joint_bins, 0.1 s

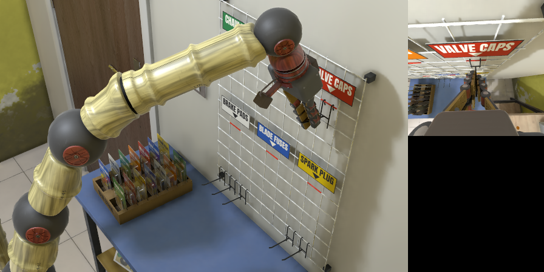R joints 16 18 -1 50 14 88 -28, 681 -115 560, 44 12 -89, 25 -97 0, 2. Torso joints 91. Base. Camera 133 -851 1249, 29 71 -64, 92 -39 -1

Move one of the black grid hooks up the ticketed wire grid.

128 128 128 128 128 128 128 51 128 128 128 128
